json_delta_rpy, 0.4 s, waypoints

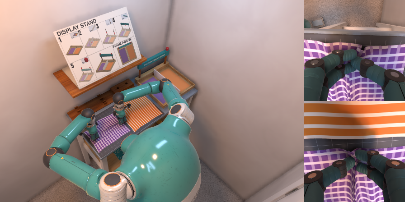R 409 -178 20, -2 -1 -100, -98 19 2, 0, tips 0 -7 142, 12 8 145, -12 8 145. L 452 20 20, -2 1 -100, 98 -19 -2, 0, tips 0 3 140, 12 -4 143, -12 -3 143. Base. Camera -191 408 1270, 34 -53 -77, -78 -62 8

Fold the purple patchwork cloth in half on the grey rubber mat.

{"right": {"position": {"x": -0.9, "y": 0.1, "z": 19.6}, "rotation": {"roll": 0.0, "pitch": -0.9, "yaw": 0.0}, "thumb": {"thumb_x": 0.0, "thumb_y": 15.0, "thumb_z": -8.0}, "index": {"index_x": 0.0, "index_y": -14.0, "index_z": -6.0}, "middle": {"middle_x": 0.0, "middle_y": -13.6, "middle_z": -5.9}}, "left": {"position": {"x": -0.2, "y": -0.3, "z": 20.2}, "rotation": {"roll": -0.5, "pitch": -0.5, "yaw": 0.0}, "thumb": {"thumb_x": 0.0, "thumb_y": -11.3, "thumb_z": -6.1}, "index": {"index_x": 0.0, "index_y": 9.0, "index_z": -3.1}, "middle": {"middle_x": 0.0, "middle_y": 11.6, "middle_z": -5.0}}, "base": {"forward": -0.1, "left": -0.1, "turn_left": 0.0}}
